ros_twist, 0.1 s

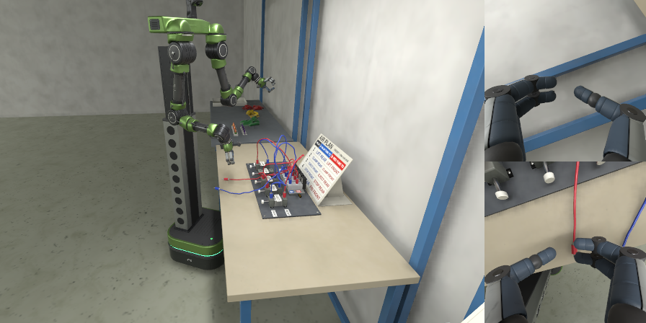R 361 -200 113, 21 5 -98, 26 -97 0, 24, tips 0 -21 130, 12 20 131, -12 20 131. L 407 609 462, 97 -18 -16, -7 41 -91, 23, tips 0 21 130, 12 -20 130, -12 -20 131. Base. Camera 956 -1629 804, -32 86 -40, 94 35 0

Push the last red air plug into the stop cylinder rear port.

right_twist: {linear: {x: -0.011, y: -0.048, z: -0.088}, angular: {x: -0.12, y: 0.49, z: -0.07}}
right_gripper: {position: 0.024}
right_thumb: {thumb_x: 0.000, thumb_y: 0.000, thumb_z: 0.000}
right_index: {index_x: 0.000, index_y: 0.000, index_z: 0.000}
right_middle: {middle_x: 0.000, middle_y: 0.000, middle_z: 0.000}
left_twist: {linear: {x: 0.000, y: 0.000, z: 0.000}, angular: {x: 0.00, y: 0.00, z: 0.00}}
left_gripper: {position: 0.024}
left_thumb: {thumb_x: 0.000, thumb_y: 0.000, thumb_z: 0.000}
left_index: {index_x: 0.000, index_y: 0.000, index_z: 0.000}
left_middle: {middle_x: 0.000, middle_y: 0.000, middle_z: 0.000}
cmd_vel: {linear: {x: 0.000, y: 0.000}, angular: {z: 0.00}}
